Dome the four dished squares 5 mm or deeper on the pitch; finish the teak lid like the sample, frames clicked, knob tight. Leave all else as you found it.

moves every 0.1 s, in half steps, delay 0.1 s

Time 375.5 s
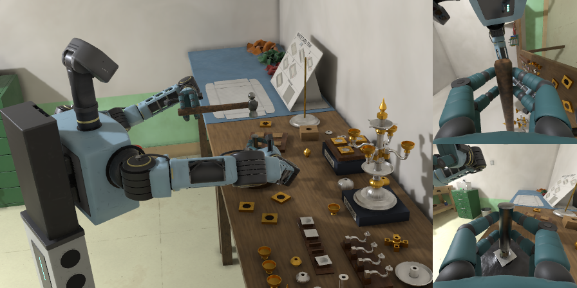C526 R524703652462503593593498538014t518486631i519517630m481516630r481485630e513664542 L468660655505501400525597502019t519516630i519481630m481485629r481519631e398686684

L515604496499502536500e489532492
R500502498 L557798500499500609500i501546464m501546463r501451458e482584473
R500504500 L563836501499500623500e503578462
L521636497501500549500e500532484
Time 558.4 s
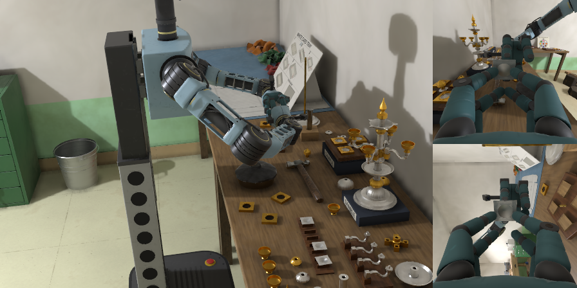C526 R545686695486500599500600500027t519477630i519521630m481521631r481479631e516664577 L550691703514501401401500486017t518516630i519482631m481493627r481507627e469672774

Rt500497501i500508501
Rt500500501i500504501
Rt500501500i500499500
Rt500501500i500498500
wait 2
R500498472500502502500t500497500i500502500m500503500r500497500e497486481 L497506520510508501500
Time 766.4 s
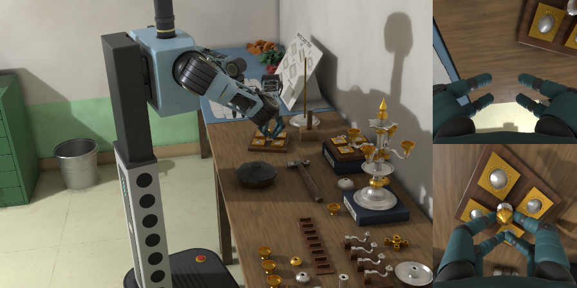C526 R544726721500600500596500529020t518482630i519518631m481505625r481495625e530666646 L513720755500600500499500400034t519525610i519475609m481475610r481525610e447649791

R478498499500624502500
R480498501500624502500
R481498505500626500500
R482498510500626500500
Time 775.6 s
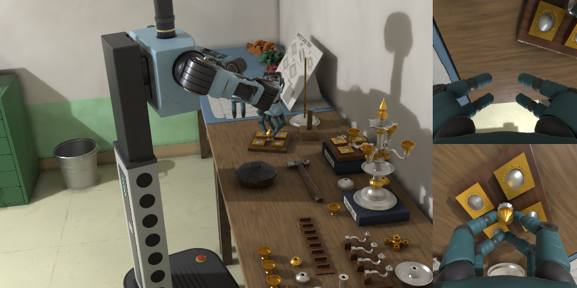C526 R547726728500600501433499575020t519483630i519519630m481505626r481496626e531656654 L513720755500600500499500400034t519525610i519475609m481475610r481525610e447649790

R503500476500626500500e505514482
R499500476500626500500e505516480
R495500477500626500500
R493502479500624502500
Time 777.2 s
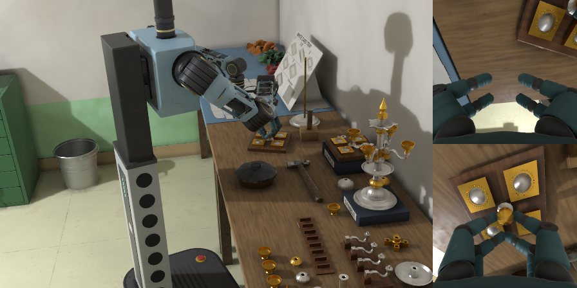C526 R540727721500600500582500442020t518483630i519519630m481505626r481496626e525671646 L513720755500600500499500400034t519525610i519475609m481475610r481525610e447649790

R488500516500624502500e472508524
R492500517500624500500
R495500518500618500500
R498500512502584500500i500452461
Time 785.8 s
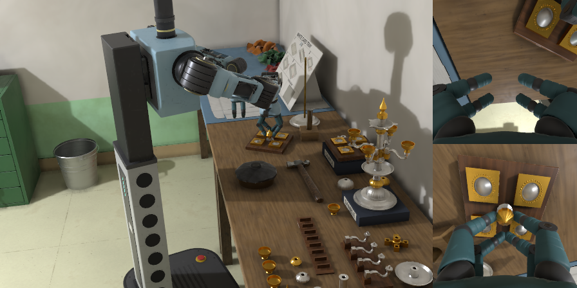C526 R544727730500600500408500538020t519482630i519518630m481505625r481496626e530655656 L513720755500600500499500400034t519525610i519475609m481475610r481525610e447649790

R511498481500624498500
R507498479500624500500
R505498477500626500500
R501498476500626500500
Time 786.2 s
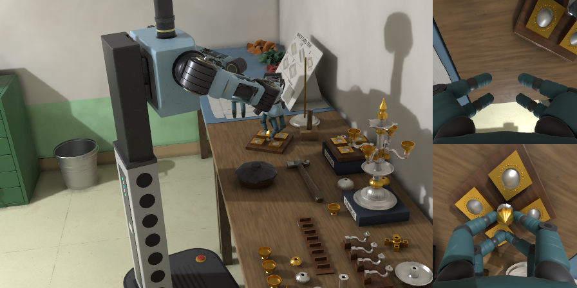C526 R547727728500600501448499585020t519482630i519518630m481505625r481496626e531657653 L513720755500600500499500400034t519525610i519475609m481475610r481525610e447649791

R497498477498624500500e503512482
R493498477498624500500
R491498479500624500500
R487498480500626500500
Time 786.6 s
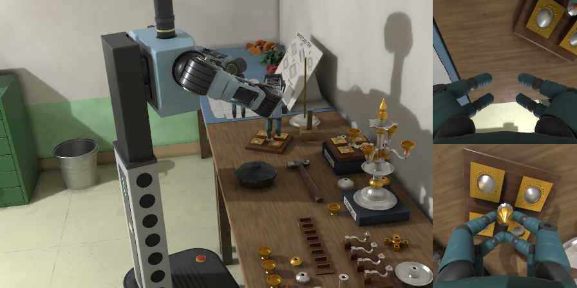C526 R547727724500600500527500596019t519482630i519518630m481505625r481496626e532660649 L513720755500600500499500400034t519525610i519475609m481475610r481525610e447649791

R484498484500624502500
R482498485500624502500
R479498489500624502500e487520492
R479498493500626500500
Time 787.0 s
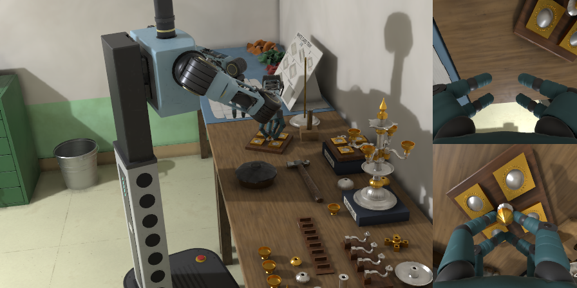C526 R545727721500600500584500554019t519482630i519518630m481505625r481496626e531664646 L513720755500600500499500400034t519525610i519475609m481475610r481525610e447649790

R478498497500626500500
R478498501500624500500
R479498503500624502500
R481498507500624502500
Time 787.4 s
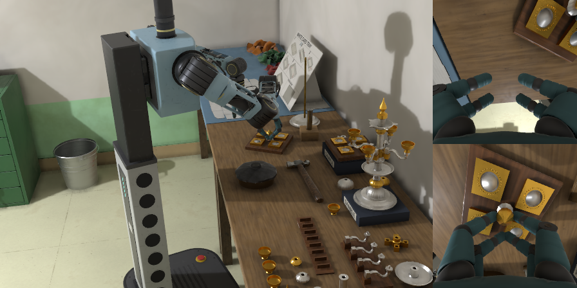C526 R541727721501600500599499484020t519482630i519518630m481505625r481496626e527668645 L513720755500600500499500400034t519525610i519475609m481475610r481525610e447649790

R482498510502624500500e474516514
R484498512500624500500t500531482i500455464e473514518
R488498514502624500500e473512520
R492498517502626500500e470510526
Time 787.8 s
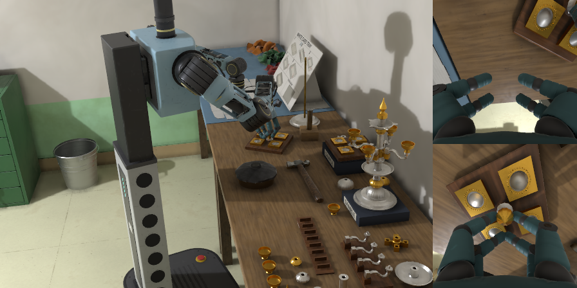C526 R539727722500600500563500422019t519482630i519518630m481505625r481496626e522672647 L513720755500600500499500400034t519525610i519475609m481475610r481525610e447649790

R495498518500618500500e470504526
R496498512500584500500e481502520
hold
R498498500502516500500
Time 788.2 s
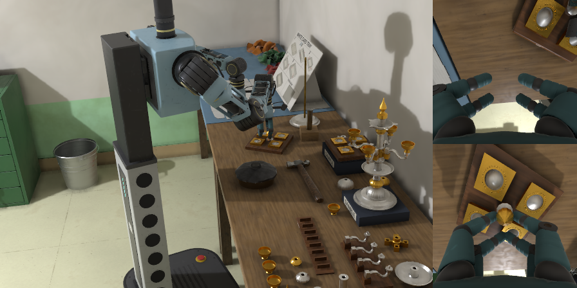C526 R538727725500600500501500400019t519482630i519518630m481505625r481496626e518673651 L513720755500600500499500400034t519525610i519475609m481475610r481525610e447649790

hold
hold
hold
R498494498t500517493i500473486m500483489r500517489
R498492498t499500500i500499500m500499500r500499500
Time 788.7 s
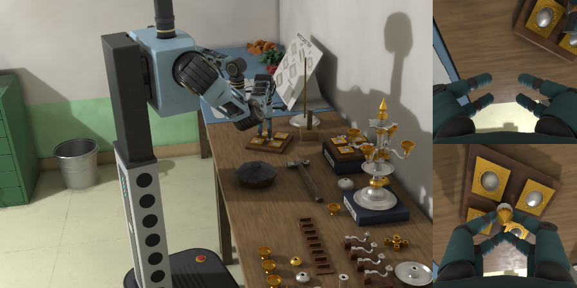C526 R538727726499600500494500400020t519482630i519518630m481505625r481495626e518673652 L513720755500600500499500400034t519525610i519475609m481475610r481525610e447649791

Rt500498500i500502500m500502500r500498500
R498494498500500498500t500496500i500504500m500504500r500497500
Rt500495500i500505500m500510502r500490502
R499498496500492498500t500494501i500505500m500513504r500487504
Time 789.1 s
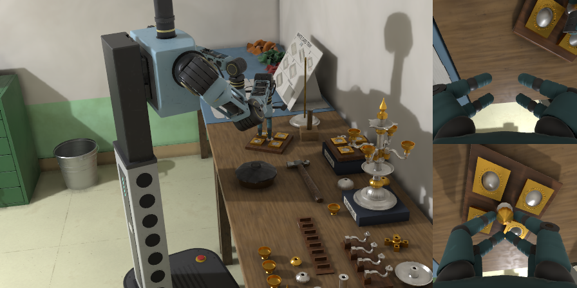C526 R538726726500600500494500400027t519478630i519522631m481508626r481492626e518673651 L513720755500600500499500400034t519525610i519475609m481475610r481525610e447649791

R499498490500456500500t500498501i500502500m500513504r500487504
R502498484500414500500i500501500m500510503r500490503
R505498479500382500500
R507500477500368500500m500504501r500496501
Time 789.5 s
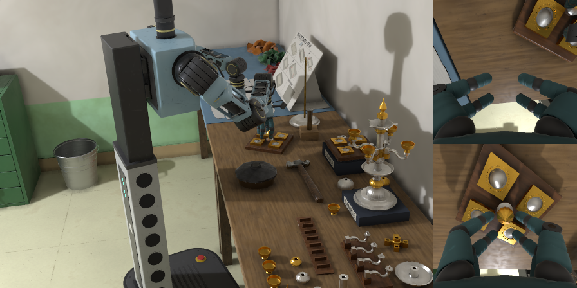C526 R538726724500600500524500403034t519475631i519525631m481522630r481478630e519673650 L513720755500600500499500400034t519525610i519475609m481475610r481525610e447649790

R511500479500364500500e538480477
R515498482500364500500t500499500e539474481
R518498484500364500500r500499500
R520498489500364502500
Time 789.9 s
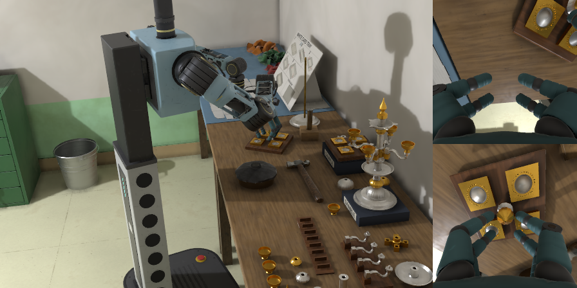C526 R540726721501600500586499448034t519475631i519525631m481524631r481476631e525670646 L513720755500600500499500400034t519525610i519475609m481475610r481525610e447649790

R519498493500364502500
R521498497500364500500
R520498501500364500500m500501500
R519500507500364500500
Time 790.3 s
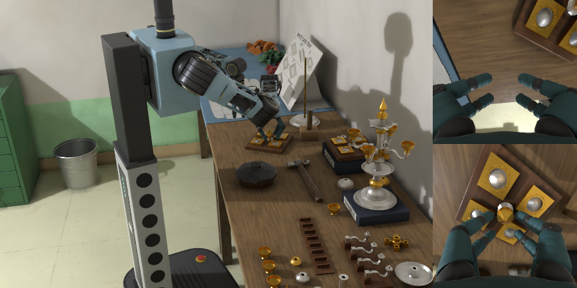C526 R543726721500600500597500525034t519475631i519525631m481524631r481475631e529666645 L513720755500600500499500400034t519525610i519475609m481475610r481525610e447649790

R517498510500364500500e515466520
R514498514500364500500
R512498516500362500500
R508498517500362500500
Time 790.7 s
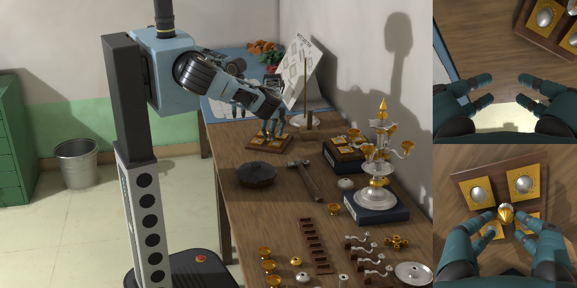C526 R546726723500600500550500587034t519475631i519525631m481525631r481475631e532661648 L513720755500600500499500400034t519525610i519475609m481475610r481525610e447649790

R501498520502364500500
R497498520500364500500
R493498519500364500500
R490498517500364500500
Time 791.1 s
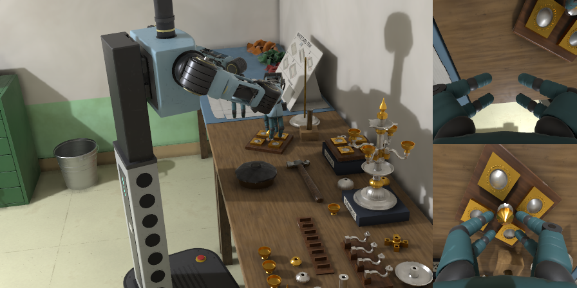C526 R547726727500600500472500596034t519475631i519525631m481525631r481475631e532658652 L513720755500600500499500400034t519525610i519475609m481475610r481525610e447649790

R486498514500364500500
R482498512500364500500e496484514
R480498509500362500500e498482512
R479498505500370500500
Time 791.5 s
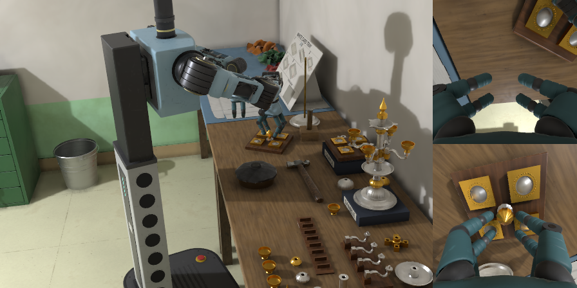C526 R545726729500600500412500547034t519475631i519525631m481525631r481475631e530655655 L513720755500600500499500400034t519525610i519475609m481475610r481525610e447649790

R486498500500408500500
R492498499502450500500
hold
hold
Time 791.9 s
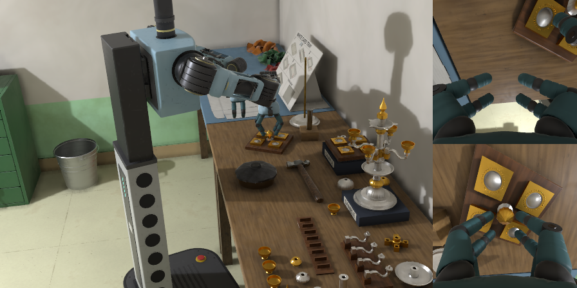C526 R543726730500600500400500498034t519475631i519525631m481525631r481475631e531654656 L513720755500600500499500400034t519525610i519475609m481475610r481525610e447649790

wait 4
R499500496
R499502496
hold
hold
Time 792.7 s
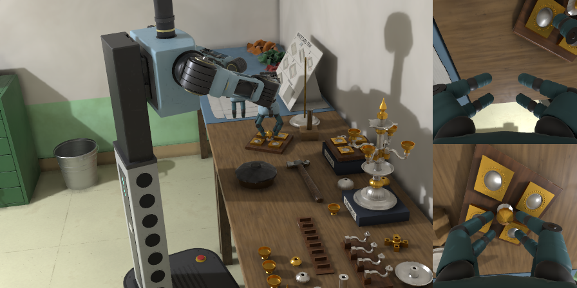C526 R542727730500600500400500498034t519475631i519525631m481525631r481475631e531654656 L513720755500600500499500400034t519525610i519475609m481475610r481525610e447649790

hold
R498496498t500506500i500494500m500495500r500506500
R498494500498500500500t500512500i500488500m500489500r500512500
Rt500512500i500488500m500489500r500512500
Rt500502499i500495499m500496499r500504499
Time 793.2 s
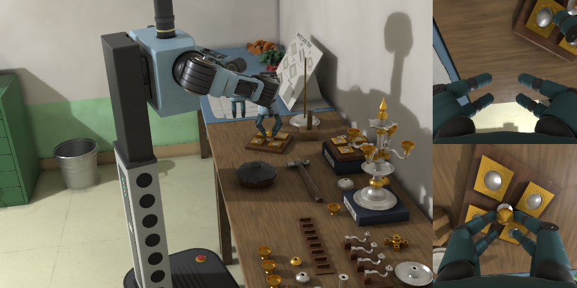C526 R542726730500600500400500498024t519481632i519520632m481519631r481482631e531654656 L513720755500600500499500400034t519525610i519475609m481475610r481525610e447649790

Rt500515492i500475488m500480490r500520489
Rt500527484i500459472m500465476r500535475
Rt500533479i500453463m500461468r500538468
Rm500469475r500530475
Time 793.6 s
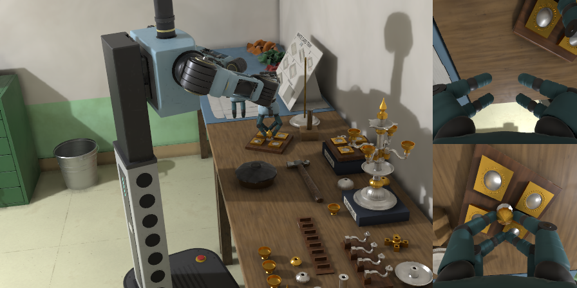C526 R542727730500600500400500498020t519482630i519518631m481506626r481496625e531654657 L513720755500600500499500400034t519525610i519475609m481475610r481525610e447649790

Rt499535480i500452462m500467474r500532474
Rt499534480
hold
hold
hold
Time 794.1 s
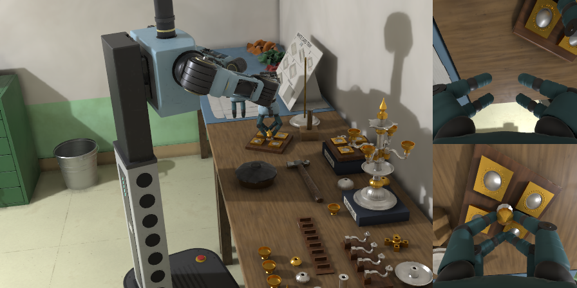C526 R542727730500600500400500498020t518482630i519518631m481505626r481496626e531654656 L513720755500600500499500400034t519525610i519475609m481475610r481525610e447649790

hold
R499494496
R499492496
hold
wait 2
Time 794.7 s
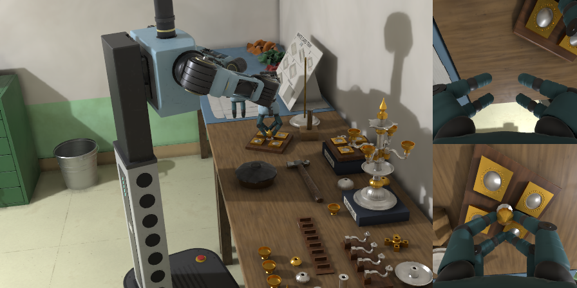C526 R542726730500600500400500498020t518482630i519518631m481505626r481496626e531654656 L513720755500600500499500400034t519525610i519475609m481475610r481525610e447649790

R500496498500504498500
R502500498500516498500
R503504496500530500500
R505506497500540500500
R505510495500546500500
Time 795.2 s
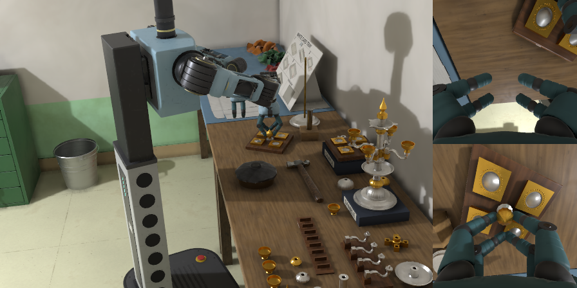C526 R543727730500600500400500505020t518482630i519518631m481505626r481496626e531654656 L513720755500600500499500400034t519525610i519475609m481475610r481525610e447649790

R505512495500546498500
R505514495500548498500
R505512495500548498500
R505510495500548500500
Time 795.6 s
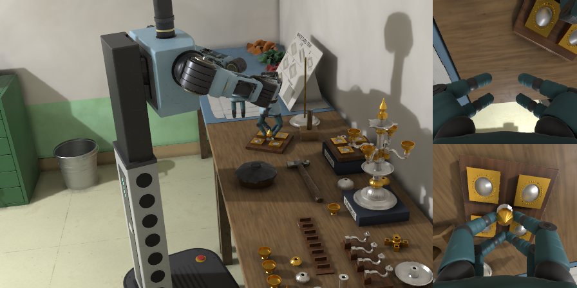C526 R544727730500600500405500531019t518482630i519518631m481505626r481496626e530654657 L513720755500600500499500400034t519525610i519475609m481475610r481525610e447649790

R505510493500548500500
R505510493500548500500
R505510493500548498500t501534480i499452461m500467472r500532472
R505510493500546498500
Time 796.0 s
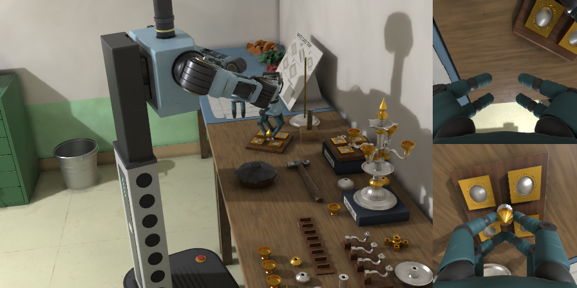C526 R545727729499600499417500556019t518482630i519518631m481505626r481496626e529655657 L513720755500600500499500400034t519525610i519475609m481475610r481525610e447649790

R503510492500546498500
R503510490500548498500
R503510490500548498500
R503510490500548498500
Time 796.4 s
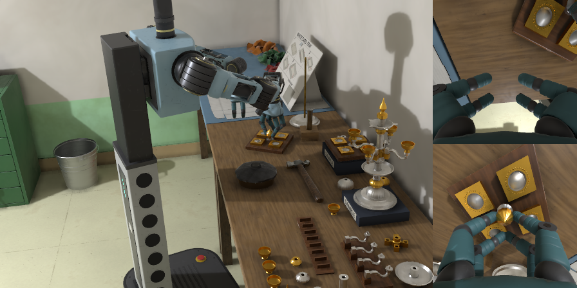C526 R546727729499600499435500576019t519482630i519518631m481505626r481496626e529656656 L513720755500600500499500400034t519525610i519475609m481475610r481525610e447649790

R503510490500548498500
R501510490500548498500
R502510488500548498500
R502510488500546498500
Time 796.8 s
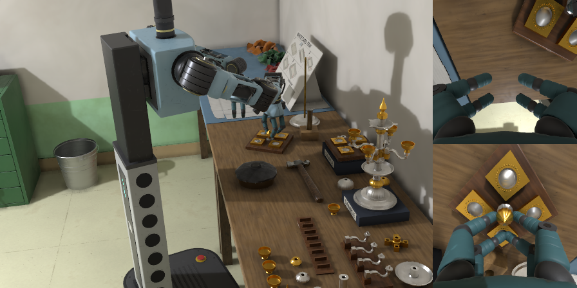C526 R547727728499600499459500591019t519482630i519518631m481505626r481496626e530657655 L513720755500600500499500400034t519525610i519475609m481475610r481525610e447649790

R502510488500546498500
R500510488500548498500
R500510488500548498500
R500510488498548498500
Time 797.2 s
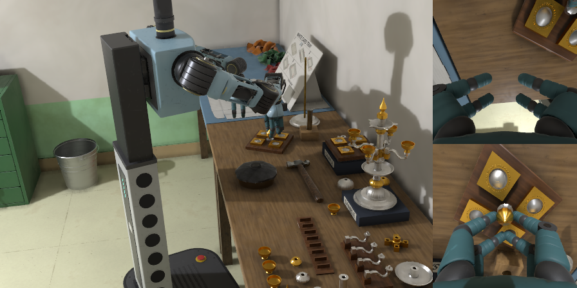C526 R547727726500600500485500599019t519482630i519518631m481505626r481496626e530658653 L513720755500600500499500400034t519525610i519475609m481475610r481525610e447649790

R499510490498546498500t500534481i499452461r500532473
R498510488498548498500i499452461
R498512488500548500500i499452461
R498510488500548500500i499452461
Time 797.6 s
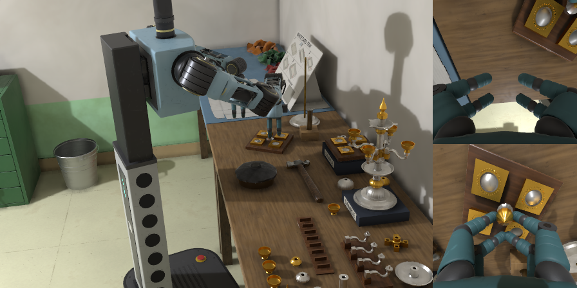C526 R547727725500600500509500600019t519482630i519518631m481505626r481496626e530660651 L513720755500600500499500400034t519525610i519475609m481475610r481525610e447649790

R497510490498548500500i499452461
R497510490498548498500i499452460
R495510489498548498500i499452460
R495510489498546498500i499452461
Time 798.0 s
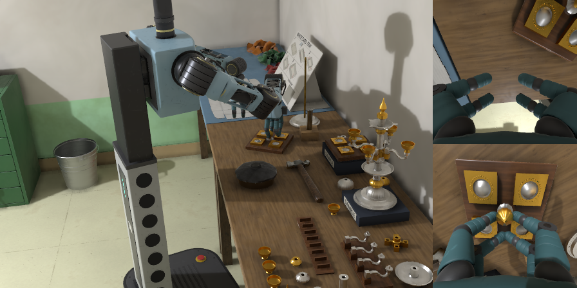C526 R547727724499600500539500592019t518482630i519518631m481505626r481496626e530662650 L513720755500600500499500400034t519525610i519475609m481475610r481525610e447649790

R495510489498546500500i499452461
R495512489498546500500i499452460
R495510491498538500500i499452460
R497510492498528498500i499452460
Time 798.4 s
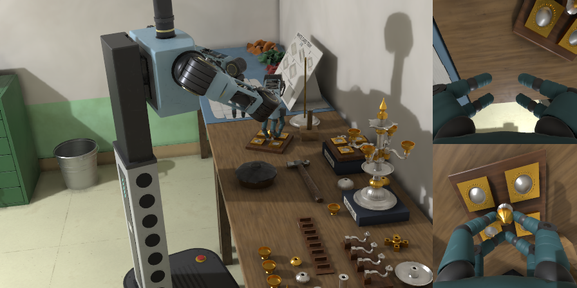C526 R546727723500600500562500579019t518482630i519518631m481505626r481496626e530663648 L513720755500600500499500400034t519525610i519475609m481475610r481525610e447649790

R497510493498520498500i499452460
R497512493498518498500i499452460
R497512493498518500500i498452460
R500500498500496500500i498452460
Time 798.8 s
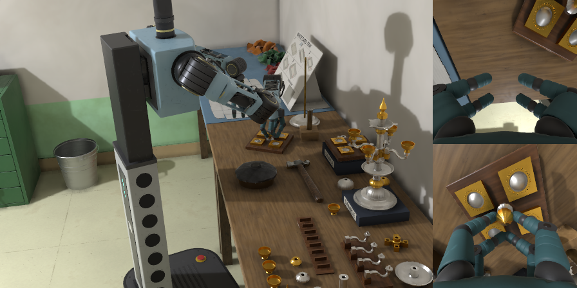C526 R546727722500600501572499569019t518482630i519518631m481505626r481496626e529664648 L513720755500600500499500400034t519525610i519475609m481475610r481525610e447649790

Ri498452460
Ri498452460
Rt501534481i498452460
Ri498452460
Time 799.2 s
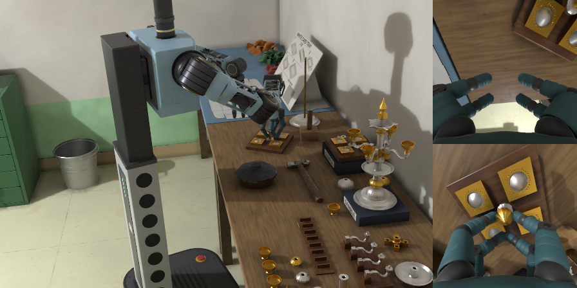C526 R546727722500600501571499571020t518482630i519518631m481505626r481496626e529665647 L513720755500600500499500400034t519525610i519475609m481475610r481525610e447649790

R498502498500504500500i498452460
R498506498500512500500i498452460
R497508495500522500500i498452460
R497510495500526500500i498453460
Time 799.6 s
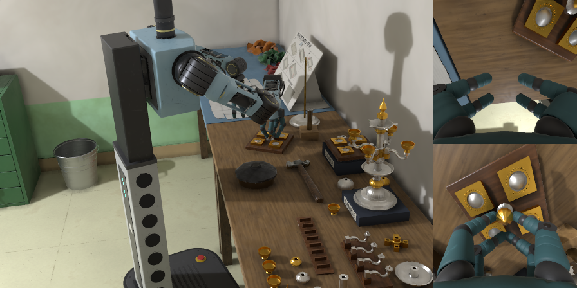C526 R546727722500600501573499568020t519482630i519518631m481505626r481496626e529665647 L513720755500600500499500400034t519525610i519475609m481475610r481525610e447649790

R495510495500528500500i498452460
R495510495498528500500i498452460
R497510495498526500500i498453460
Ri498452460
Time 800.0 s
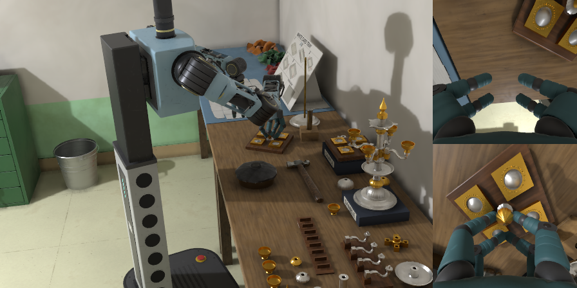C526 R545727722500600501583499556019t519482630i519518631m481505626r481496626e529666647 L513720755500600500499500400034t519525610i519475609m481475610r481525610e447649790

Ri498453460
Ri498453460
Ri498453460
Ri498453460
R498510498498504500500i498453460
R496510497498512500500i498453460
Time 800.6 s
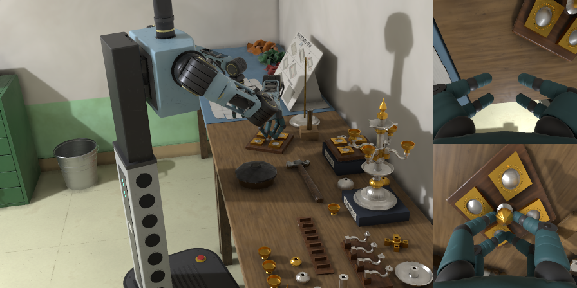C526 R545727722500600501585500552019t519482630i519517630m481505626r481496626e528666647 L513720755500600500499500400034t519525610i519475609m481475610r481525610e447649790

R497510495498522500500i498453460
R495512495498530500500i498453460
R495512495498534500500i498453460
R495512495498526500500i498453460
